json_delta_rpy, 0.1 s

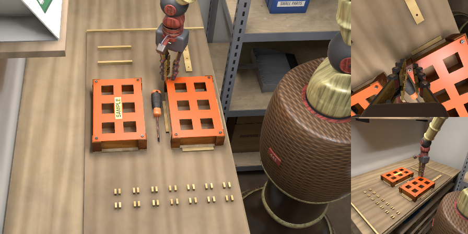R 380 -372 89, 0 0 -100, -64 77 0, 15. Base. Camera 978 623 1208, -35 -55 -75, -87 48 5

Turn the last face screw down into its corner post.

{"arm": {"position": {"x": 0.7, "y": -0.8, "z": 0.1}, "rotation": {"roll": 0.0, "pitch": 0.0, "yaw": 12.7}}}
